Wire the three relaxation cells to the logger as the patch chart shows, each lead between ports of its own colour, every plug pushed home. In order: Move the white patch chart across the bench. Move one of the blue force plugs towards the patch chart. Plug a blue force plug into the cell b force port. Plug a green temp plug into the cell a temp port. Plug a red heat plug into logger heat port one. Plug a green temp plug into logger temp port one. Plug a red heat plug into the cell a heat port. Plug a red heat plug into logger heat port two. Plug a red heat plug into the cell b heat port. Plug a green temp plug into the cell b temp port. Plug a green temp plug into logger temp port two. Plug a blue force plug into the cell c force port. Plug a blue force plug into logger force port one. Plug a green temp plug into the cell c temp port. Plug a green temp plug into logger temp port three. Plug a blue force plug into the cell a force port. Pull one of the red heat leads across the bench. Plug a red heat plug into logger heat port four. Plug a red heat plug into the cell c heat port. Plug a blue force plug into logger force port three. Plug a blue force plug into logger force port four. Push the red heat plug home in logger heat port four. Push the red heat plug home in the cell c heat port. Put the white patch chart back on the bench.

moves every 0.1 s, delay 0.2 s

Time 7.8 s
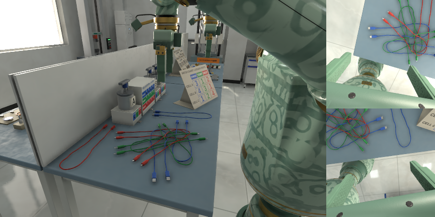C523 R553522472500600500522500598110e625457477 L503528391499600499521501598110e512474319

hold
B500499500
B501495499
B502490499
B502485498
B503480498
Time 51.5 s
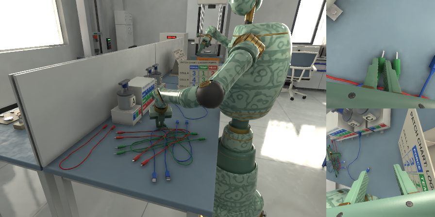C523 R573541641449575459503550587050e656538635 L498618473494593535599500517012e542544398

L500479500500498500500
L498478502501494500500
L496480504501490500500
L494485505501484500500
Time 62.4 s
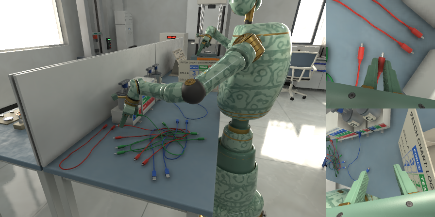C523 R573541641449575458503550587050e656538635 L452606454459591495488500599012e530547413

L530482515499508500500
L529491527500508500500
L528498538500508500500
L527503545500508499500
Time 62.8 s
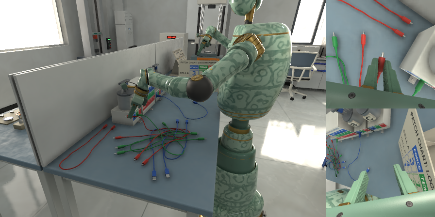C523 R573541640449575458503550587050e656538635 L463595458458591499498500600012e534541404

L526504548500507500500
L525504548500507500500
L525504547500508500500
L526504546500508500500
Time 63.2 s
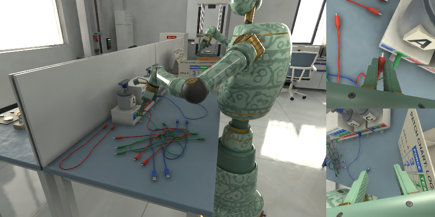C523 R573541641449575459503550587050e656538635 L475596478458591504509500600012e531545410

L526504547500508500500
L525504547500507500500
L523504545501507500500
L520506542501507500500
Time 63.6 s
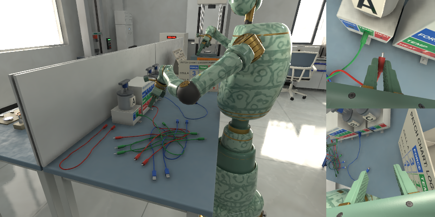C523 R573541640449575459503550587050e656538635 L485598498459591508521501598012e527551422

L511510534501505500500
L502514526500503501500
L494516517500502500500
L488516510501501500500
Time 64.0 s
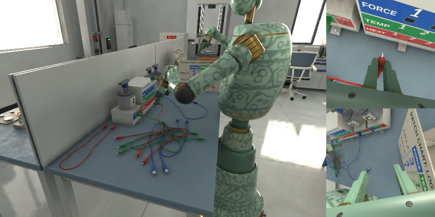C523 R573541641449575459503550587050e656538635 L492602515459591512529500596012e526556436

L487511506
L490506503
L493502502
hold
